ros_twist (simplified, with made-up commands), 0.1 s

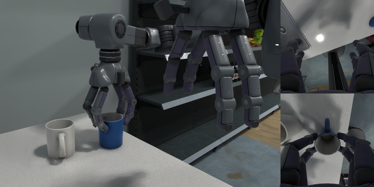R 607 -163 78, 0 0 -100, -91 -42 0, 54, tips 23 -36 175, 22 37 175, -22 37 175, -22 -37 175. L 513 152 234, 0 0 -100, 0 -100 0, 151, tips 22 88 176, 22 -88 176, -22 -88 176, -22 88 176. Camera 736 479 347, -31 -91 -27, -95 32 3

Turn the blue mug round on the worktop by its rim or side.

right_twist: {linear: {x: -0.001, y: 0.004, z: 0.009}, angular: {x: 0.00, y: 0.00, z: 0.00}}
right_gripper: {position: 0.042}
right_thumb: {thumb_x: 0.005, thumb_y: -0.061, thumb_z: 0.015}
right_index: {index_x: 0.000, index_y: 0.091, index_z: 0.020}
right_middle: {middle_x: 0.000, middle_y: 0.091, middle_z: 0.020}
right_ring: {ring_x: 0.000, ring_y: -0.091, ring_z: 0.020}
left_twist: {linear: {x: 0.000, y: 0.000, z: 0.000}, angular: {x: 0.00, y: 0.00, z: 0.00}}
left_gripper: {position: 0.151}
left_thumb: {thumb_x: 0.000, thumb_y: 0.000, thumb_z: 0.000}
left_index: {index_x: 0.000, index_y: 0.000, index_z: 0.000}
left_middle: {middle_x: 0.000, middle_y: 0.000, middle_z: 0.000}
left_ring: {ring_x: 0.000, ring_y: 0.000, ring_z: 0.000}
